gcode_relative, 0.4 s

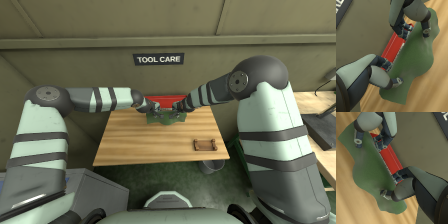R 572 -62 83, 2 -1 -100, 95 31 2, 26, tips 16 18 105, 18 58 106, 3 54 106, -11 50 102. L 571 57 85, 1 0 -100, -95 30 -1, 27, tips 15 -19 105, 17 -60 106, 3 -56 106, -11 -53 103. Base. Camera 132 -1 625, 64 -2 -77, -3 -100 0

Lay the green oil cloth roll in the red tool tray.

T1 G91 G1 X55.5 Y0.3 Z5.1 A0.2 B-3.7 C0.2 S10.5
T2 G91 G1 X55.9 Y0.0 Z5.5 A0.1 B-3.9 C0.2 S12.3
